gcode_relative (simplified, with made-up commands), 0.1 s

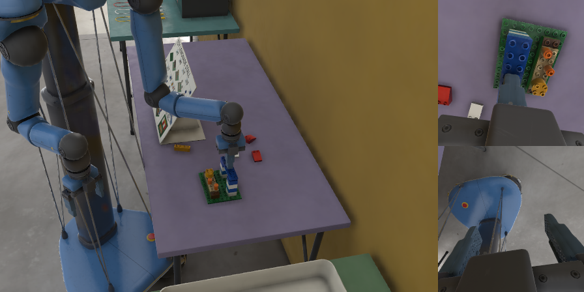R 226 -232 928, 0 0 -100, 0 -100 0, 94. L 420 244 868, 2 -1 -100, -61 -79 -1, 0. Base. Camera 1092 -748 1969, -45 62 -65, 79 62 4

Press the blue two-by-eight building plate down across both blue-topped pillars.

G4 P0
